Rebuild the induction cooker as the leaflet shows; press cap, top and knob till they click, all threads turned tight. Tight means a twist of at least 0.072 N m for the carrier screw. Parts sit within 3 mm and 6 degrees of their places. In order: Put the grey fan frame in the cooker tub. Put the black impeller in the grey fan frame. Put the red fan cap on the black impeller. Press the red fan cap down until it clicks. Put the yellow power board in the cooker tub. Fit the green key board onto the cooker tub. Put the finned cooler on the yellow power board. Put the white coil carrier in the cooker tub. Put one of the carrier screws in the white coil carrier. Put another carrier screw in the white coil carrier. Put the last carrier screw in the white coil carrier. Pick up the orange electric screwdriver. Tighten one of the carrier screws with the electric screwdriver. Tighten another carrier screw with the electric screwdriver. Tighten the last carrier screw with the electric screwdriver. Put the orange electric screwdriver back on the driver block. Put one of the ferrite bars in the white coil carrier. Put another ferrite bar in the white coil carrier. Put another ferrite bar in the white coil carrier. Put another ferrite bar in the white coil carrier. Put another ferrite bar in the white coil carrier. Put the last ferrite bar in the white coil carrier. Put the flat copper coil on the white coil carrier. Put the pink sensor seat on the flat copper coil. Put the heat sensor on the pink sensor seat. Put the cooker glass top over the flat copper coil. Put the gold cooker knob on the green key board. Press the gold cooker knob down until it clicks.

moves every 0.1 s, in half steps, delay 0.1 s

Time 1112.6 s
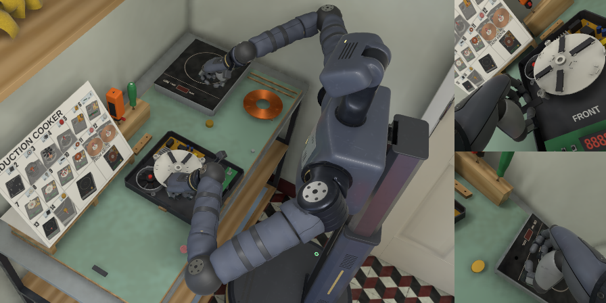C552 R514821577500600500409500542007t518531606i518563608m506543574r490540566l479539560e610756600 L492836469497600495586500450003t518466606i518441608m506455563r490458556l478458551e511782377

L515498560500566502500e482478520
L515498560500566502500
L515498562500566502500
L517500560500566502500
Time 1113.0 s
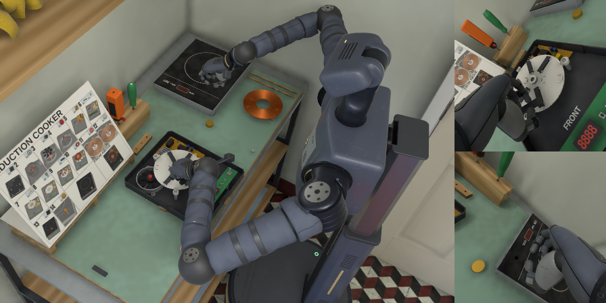C552 R514821577500600500409500542007t518531606i518563608m506543574r490540566l479539560e610757600 L496836482493600496552500415003t518466606i518441608m506455563r490458556l478458551e507778382

L515500560500564502500
L514502556500560500500
L514508550500554500500e480470550
L508520533500536500500
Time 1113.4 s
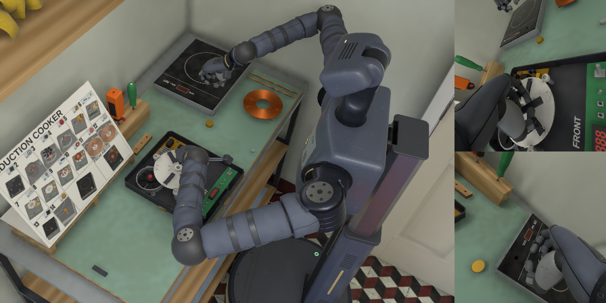C552 R514821577500600500409500542007t518531606i518563608m506543574r490540566l479539560e610757600 L499836494490600498509499400003t518466606i518441608m506455563r490458556l478458551e502772391

L504528517502518500500
L502522504502506500500
hold
L500500498500500500500
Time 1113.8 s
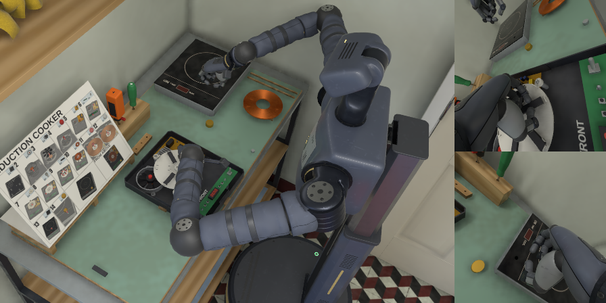C552 R514821577500600500409500542007t518531606i518563608m506543574r490540566l479539560e610756600 L500840498490599500496500400003t518466606i518441608m506455563r490458556l478458551e501772397

hold
hold
L502500502500502500500
L502502502500504500500
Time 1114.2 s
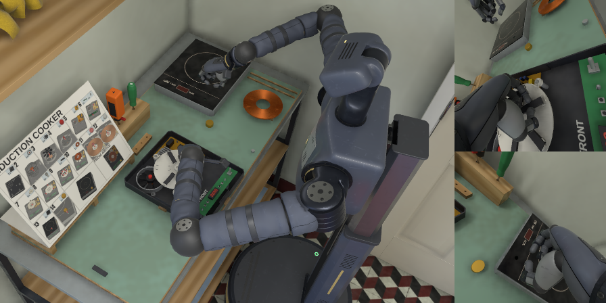C552 R514821577500600500409500542007t518531606i518563608m506543574r490540566l479539560e610756600 L500841498490599500496500400003t518466606i518441608m506455563r490458556l478458551e501772397

L502504502500504500500
L500508500
hold
L502504500
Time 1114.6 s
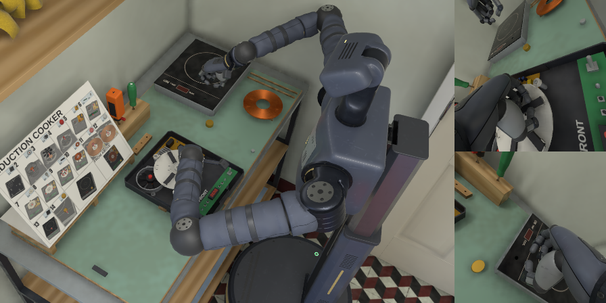C552 R514821577500600500409500542007t518531606i518563608m506543574r490540566l479539560e610756600 L500842498490599500494500400003t518466606i518441608m506455563r490458556l478458551e501772397

L506500499
L508500499
L504504498
L504508500t501496499r500499500
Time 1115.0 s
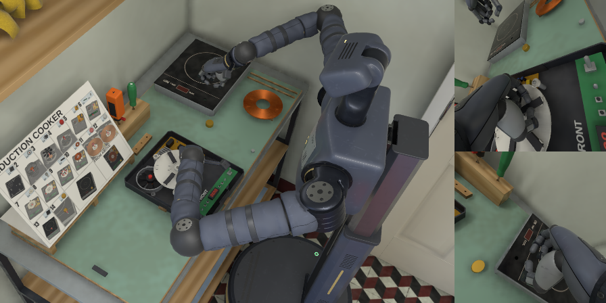C552 R514821577500600500409500542007t518531606i518563608m506543574r490540566l479539560e610756600 L501842498490599500494500400003t517466606i518441608m506455563r490458556l478458551e501772397

L502506496t500498499i500502499r500499500
L503504494t500501500i500499500r500501500
L501504492t500502500i500497500r500501500
L499502490t500503500
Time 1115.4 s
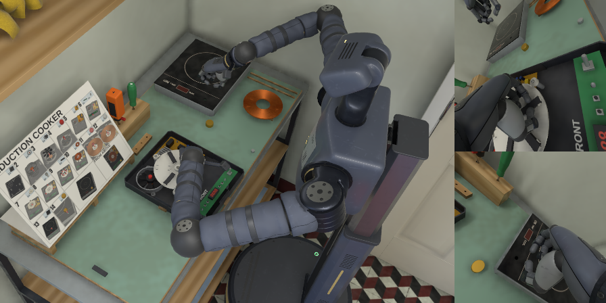C552 R514821577500600500409500542007t518531606i518563608m506543574r490540566l479539560e610756600 L501843497490599500493500400004t517466606i518440608m506455563r490458556l478458551e501773397

Lt500501500
L499500494
L500500500
L500502504
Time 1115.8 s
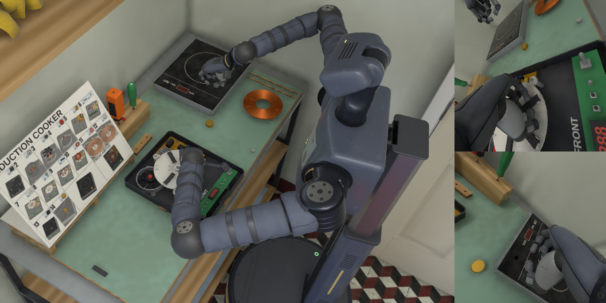C552 R515821577500600500409500542007t518531606i518563608m506543574r490540566l479539560e610756600 L501843496490599500494500400007t517468606i518436608m506455563r490458556l478458551e501773396

L499500506i500503499
L499498506
hold
hold
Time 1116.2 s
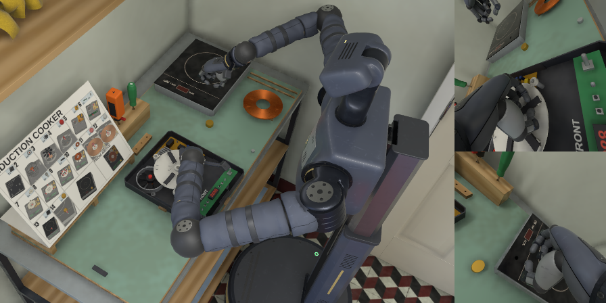C552 R514821577500600500409500542007t518531606i518563608m506543574r490540566l479539560e610756600 L501843497490599500494500400006t517468606i518439607m506455563r490458556l478458551e501773397

Li500499500m500501505r500500503l500501503
L500500500t501501501i500498501m500502507r500501504
L500496498m500502507r500501507l501502506
L496478496500496500500t500501500m500500506l501501503
L489462487500488500500m500500505r500501504
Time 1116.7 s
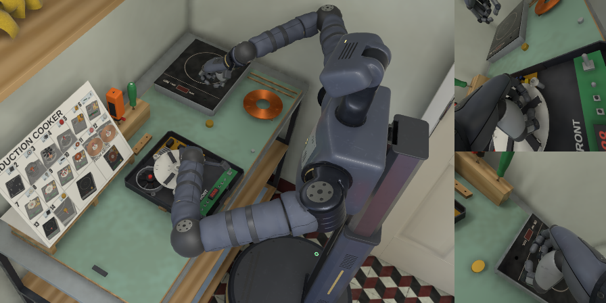C552 R514821577500600500409500542007t518531606i518563608m506543574r490540566l479539560e610756600 L501843497490599500494500400006t518468606i518438608m506457569r490459561l478460555e501773397

L470466462500466500500r500500502l500500502
L455480436500446498500r500500502l500501502
L447492423502436498500l500501502
L443498423502434498500l500500502e523512438
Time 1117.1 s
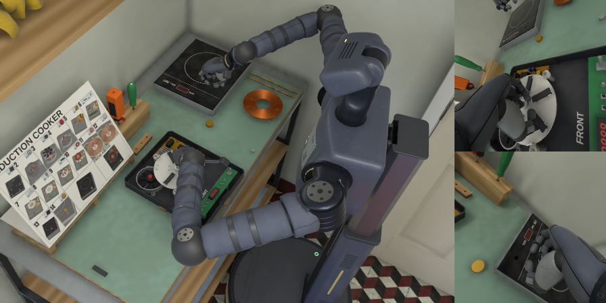C552 R515821577500600500409500542007t518531606i518563608m506543574r490540566l479539560e610756600 L495837490491600498517500401007t517469606i518437608m506457574r490460565l478461558e502772388

L442500425502432498500e522510448
L444500425500432498500
L444500425500434498500
L445500423500434498500
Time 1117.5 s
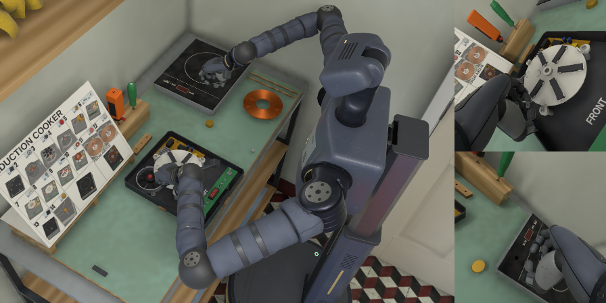C552 R514821577500600500409500542007t518531606i518563608m506543574r490540566l479539560e610757600 L483836473494600496562501421007t517469606i518437608m506457574r490460566l478461560e508775376

L445500423502432498500
L443502423502432500500e512504481
L443502423500434500500e508500487
L442498425500434500500e505500493
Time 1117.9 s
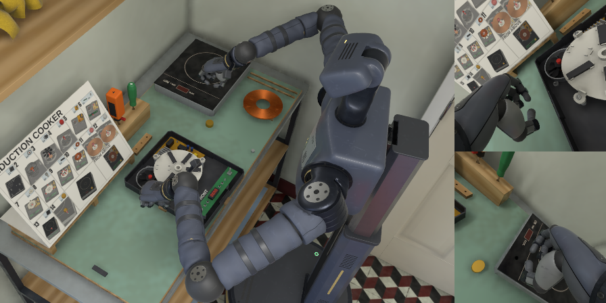C552 R514821577500600500409500542007t518531606i518563608m506543574r490540566l479539560e610757600 L471836457497600495592501460007t517469606i518437608m506457574r490460566l478461560e512776370

L444500425502432500500e502502496
L445500423502432500500
L445500423502434500500
L445500423500434500500
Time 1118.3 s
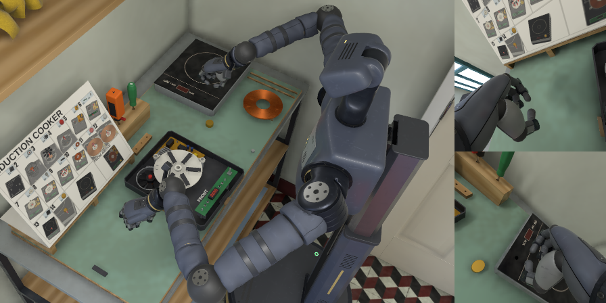C552 R515821577500600500409500542007t518531606i518563608m506543574r490540566l479539560e610757600 L459836440500600496600501509007t517469606i518437608m506457574r490460566l478461560e512777368

L445500423500434500500
L444500425502434502500e492500515
L444502425502434502500e488498521
L446506427502436502500e487502527
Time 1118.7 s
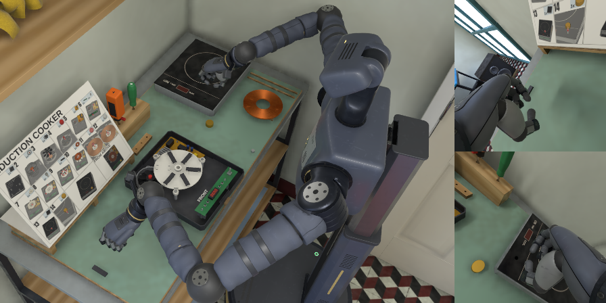C552 R514821577500600500409500542007t518531606i518563608m506543574r490540566l479539560e610757600 L448836424501600498583500555007t517469606i518437608m506457574r490460566l478461560e512777370

L455520436500446502500e489508529
L467534452500458500500
L479544469500474500500
L488548484500486502500
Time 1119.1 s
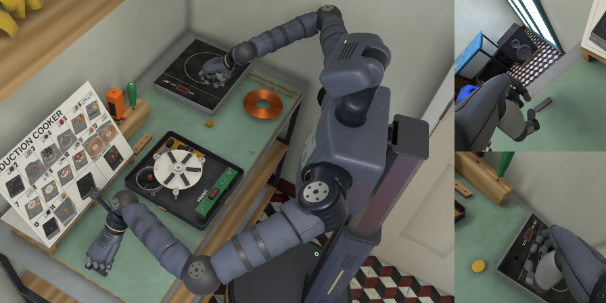C552 R514821577500600500409500542007t518531606i518563608m506543574r490540566l479539560e610757600 L439839411500600499557500582007t517469606i518437608m506457574r490460566l478461560e509779376

L495546493500494502500
L498540496
L500524500
hold
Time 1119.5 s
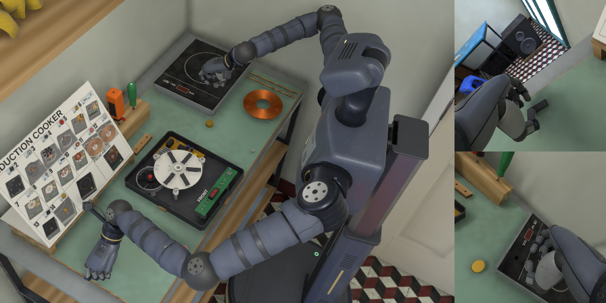C552 R514821577500600500409500542007t518531606i518563608m506543574r490540566l479539560e610757600 L436850408500600500549500587007t517469606i518437608m506457574r490460566l478461560e510783380

L500500500
hold
hold
L500506500
L500514500
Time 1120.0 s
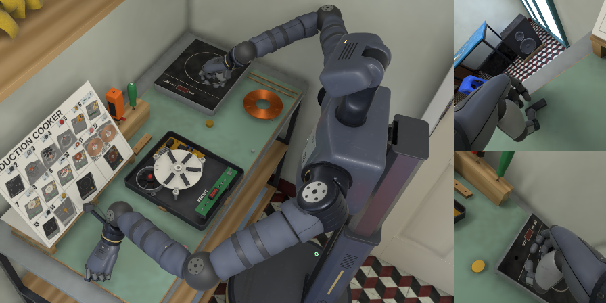C552 R514821577500600500409500542007t518531606i518563608m506543574r490540566l479539560e610757600 L436851408500600500549500587007t517469606i518437608m506457574r490460566l478461560e510783380

L500518502
L500516502500502500500
hold
hold
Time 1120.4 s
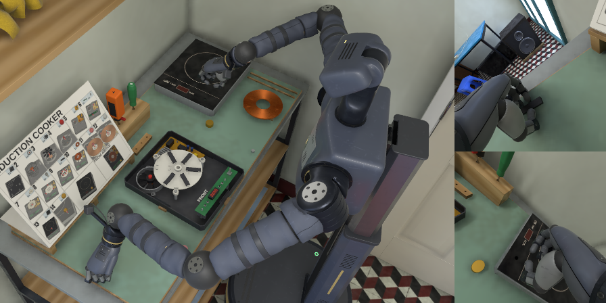C552 R514821577500600500409500542007t518531606i518563608m506543574r490540566l479539560e610757600 L436854408500600500549500587007t517469606i518437608m506457574r490460566l478461560e510785381

L500502500
R500500500 Lt500496500i500505500
hold
Li500505500
Lt500502500i500501500
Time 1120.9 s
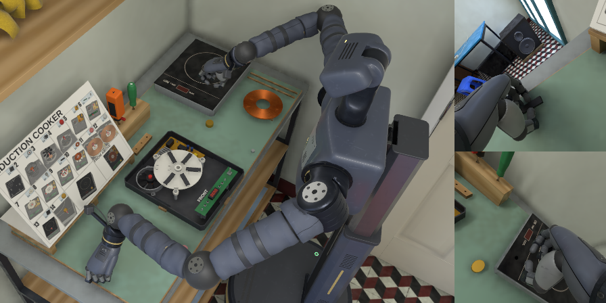C552 R515821577500600500409500542007t518531606i518563608m506543574r490540566l479539560e610757600 L436854408500600500550500587003t517466606i518440608m506457574r490460566l478461560e510785381

Lt500499499i500502499m500500499r500500499l501500499
Lt501496498i501505498m500500497r500500497l501500497
Lt501495497i501505497
Lt501496498m500500497r500500497l501500497
Lt500495498i501506497m500500497r500500497
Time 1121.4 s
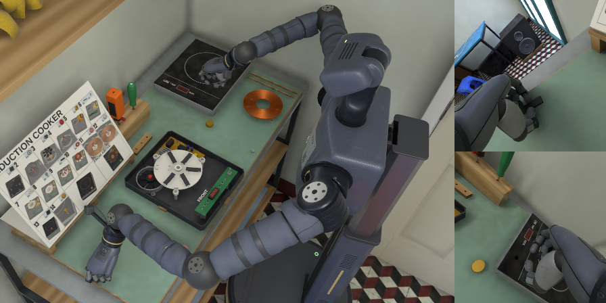C552 R515821577500600500409500542007t518531606i518563608m506543574r490540566l479539560e610757600 L436854408500600500550500587002t518466605i518441607m506457571r490460563l479461557e510785381

Li501506498m500500497l501499498
Lm500500497r500500497l500500498
hold
L500502500t500494498m500500497r500499497l500500498
